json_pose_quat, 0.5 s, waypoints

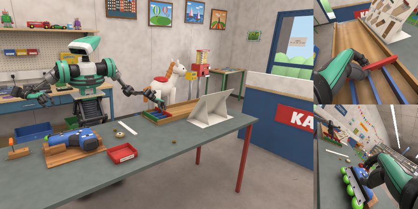R 401 -371 242, 35 47 -81, 47 66 59, 33, tips 15 23 124, 24 71 125, 6 71 125, -10 40 66, -21 39 60. L 512 510 59, 51 -1 -86, -3 -100 -1, 7, tips 16 -35 124, 24 -57 125, 5 -56 125, -10 -43 56, -22 -42 51. Base. Camera 1839 -482 697, -78 54 -33, 56 83 2
{"right": {"position": [0.401, -0.371, 0.242], "rotation": [0.098, 0.292, 0.905, 0.292], "gripper": 0.033, "thumb": [0.015, 0.023, 0.124], "index": [0.024, 0.071, 0.125], "middle": [0.006, 0.071, 0.125], "ring": [-0.010, 0.040, 0.066], "little": [-0.021, 0.039, 0.060]}, "left": {"position": [0.512, 0.510, 0.059], "rotation": [0.000, -0.965, 0.016, -0.263], "gripper": 0.007, "thumb": [0.016, -0.035, 0.124], "index": [0.024, -0.057, 0.125], "middle": [0.005, -0.056, 0.125], "ring": [-0.010, -0.043, 0.056], "little": [-0.022, -0.042, 0.051]}, "base": [0.000, 0.000, 0.000]}

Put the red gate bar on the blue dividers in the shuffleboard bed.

{"right": {"position": [0.401, -0.370, 0.243], "ring": [-0.010, 0.040, 0.065], "little": [-0.021, 0.039, 0.059]}, "left": {"position": [0.512, 0.510, 0.057], "rotation": [0.000, -0.965, 0.016, -0.261], "gripper": 0.017, "thumb": [0.015, -0.027, 0.124], "index": [0.024, -0.065, 0.125], "middle": [0.005, -0.063, 0.125], "ring": [-0.010, -0.043, 0.058], "little": [-0.022, -0.041, 0.052]}}
